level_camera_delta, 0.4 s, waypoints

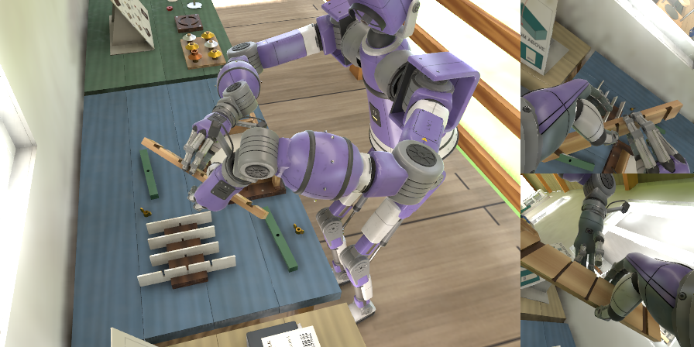R -148 670 725, -48 64 -60, -16 -73 -66, 47, tips 15 16 124, 23 78 125, 6 77 125, -10 36 64. L -119 655 671, -25 53 81, 52 -63 57, 40, tips 15 -19 125, 24 -74 126, 6 -74 126, -10 -41 66. Base. Camera 946, 0 69 73, 100 0 0

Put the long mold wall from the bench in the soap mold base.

R500499500500500500485t503535490i498481496m500483495r500500500 L500513516500500500501t500500500i500500500m500500500r500500500 B500500500
